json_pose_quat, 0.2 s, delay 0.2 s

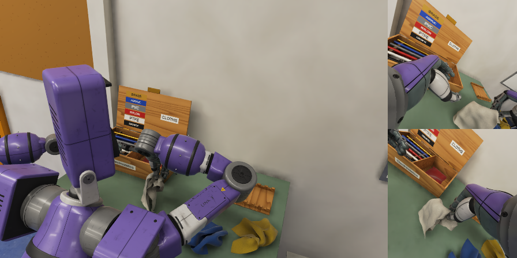R 431 -37 170, -1 0 -100, 100 8 -1, 0, tips 15 38 126, 21 53 126, 4 51 126, -12 47 122. L 468 181 190, 16 -93 -34, -99 -17 0, 50, tips 15 -14 125, 21 -79 125, 4 -79 125, -13 -80 121. Base. Camera -283 -438 787, 83 32 -46, 39 -92 6
{"right": {"position": [0.431, -0.037, 0.170], "rotation": [0.002, -0.677, -0.736, 0.003], "gripper": 0.000, "thumb": [0.015, 0.038, 0.126], "index": [0.021, 0.053, 0.126], "middle": [0.004, 0.051, 0.126], "ring": [-0.012, 0.047, 0.122]}, "left": {"position": [0.468, 0.181, 0.190], "rotation": [0.371, 0.626, -0.527, 0.439], "gripper": 0.050, "thumb": [0.015, -0.014, 0.125], "index": [0.021, -0.079, 0.125], "middle": [0.004, -0.079, 0.125], "ring": [-0.013, -0.080, 0.121]}, "base": [0.000, 0.000, 0.000]}

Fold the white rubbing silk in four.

{"right": {"thumb": [0.016, 0.053, 0.121], "index": [0.020, 0.044, 0.123], "middle": [0.005, 0.045, 0.123], "ring": [-0.012, 0.048, 0.122]}, "left": {"position": [0.468, 0.181, 0.191]}}
